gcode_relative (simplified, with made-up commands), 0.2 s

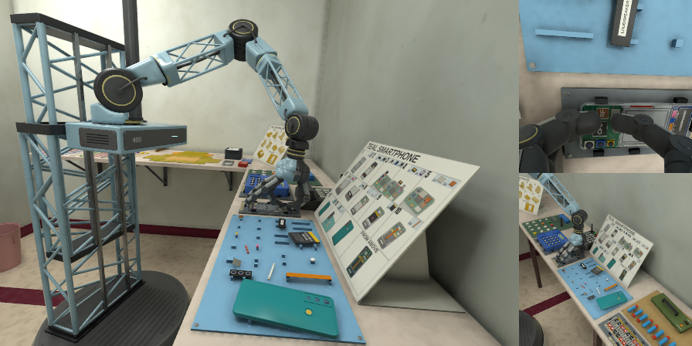R 631 101 17, -11 -3 -99, -96 -24 12, 10, tips 0 -17 158, 30 125 157, 0 16 160, -30 124 157. Camera 740 -684 314, -25 94 -22, 96 27 6

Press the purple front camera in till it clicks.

G91 G1 X0.4 Y-0.2 Z-5.0 A0.0 B0.0 C0.0 S10.4
